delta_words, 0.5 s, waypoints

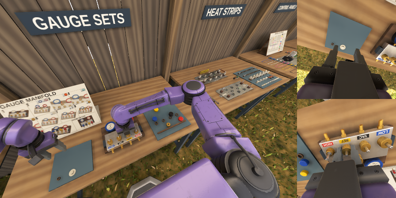R -127 581 268, 0 100 0, -92 0 -39, 27. L -430 503 144, 0 100 0, 82 0 57, 50. Base. Camera 647, 0 72 70, 100 0 0

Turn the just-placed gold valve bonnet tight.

R right 0 cw 67 close 27 L right 0 B500500500
